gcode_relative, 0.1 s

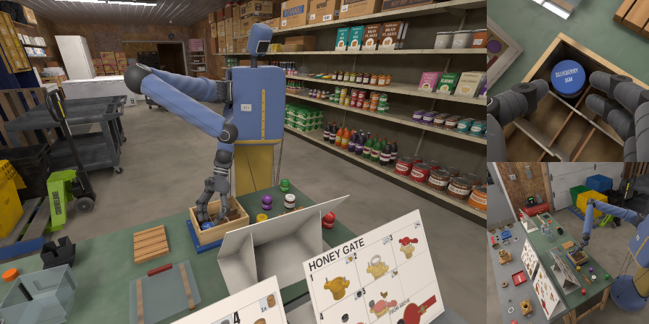R 823 -196 886, 51 -22 -83, -51 -85 -9, 46, tips 0 -34 176, 15 35 178, -15 34 178. Base. Camera 1524 -39 1485, -90 -3 -44, -2 100 -2

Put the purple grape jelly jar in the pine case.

G91 G1 X0.2 Y0.0 Z0.9 A0.0 B0.0 C0.0 S46.4
